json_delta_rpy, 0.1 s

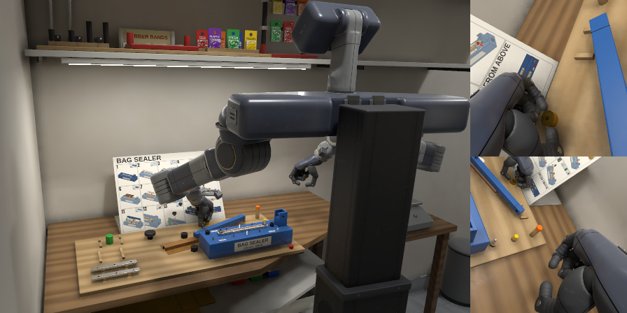R 543 -199 179, 0 0 -100, 71 71 0, 10, tips 17 30 107, 18 65 108, 7 44 74, -10 40 66, -22 39 60. L 658 157 8, 0 0 -100, -80 60 0, 15, tips 17 -26 106, 17 -68 108, 7 -44 75, -10 -40 66, -22 -39 59. Base. Camera -736 491 657, 92 -30 -25, -30 -95 3

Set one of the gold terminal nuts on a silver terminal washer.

{"left": {"grip": 0.10, "index": {"index_x": 1.1, "index_y": 2.2, "index_z": -0.6}}}
